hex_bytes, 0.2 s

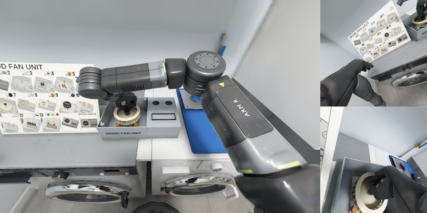R -143 358 365, 0 100 0, 47 0 88, 0, tips 24 48 120, 24 58 125, 7 60 125, -10 43 56, -22 42 51. L -486 241 23, 0 100 0, 25 0 -97, 96, tips 15 12 123, 21 -106 124, 4 -106 125, -13 -107 122, -28 -104 102. Base. Head -20 35. Camera 445, 3 67 74, 100 -5 0

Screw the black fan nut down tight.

800800800800800800C127FC76E81180387780780186A80A8017D184C8067E983D800800800800800800000800800800800800800800800800800800800800800800800800800800800
